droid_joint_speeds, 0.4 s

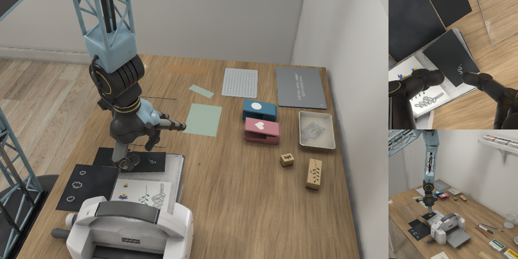R joints 18 54 10 131 19 -7 -92, 502 -42 854, 5 9 -99, 50 86 10, 28, tips 0 -27 158, 30 125 157, 0 25 160, -30 124 157. Torso joints 690. Camera 735 -637 1557, -12 70 -70, 99 15 -1

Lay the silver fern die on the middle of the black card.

[-0.17, -0.03, -0.14, -0.01, 0.02, 0.08, 0.03, 0.80, 0.000, 0.000, 0.000, 0.000, 0.000, 0.000, 0.000, 0.002, 0.000, 0.000, 0.000, 0.000, 0.000]
